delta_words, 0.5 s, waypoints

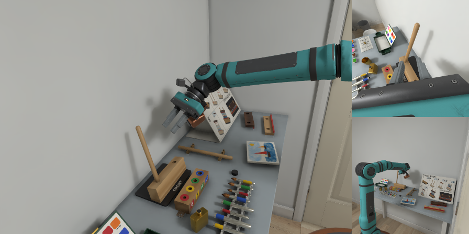R -49 348 683, -67 61 -42, -65 -21 73, 32. Camera 588, -4 42 91, 100 8 0

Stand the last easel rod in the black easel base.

R right 76 down 44 away 28 tipaway 31 ccw 19 tipleft 3
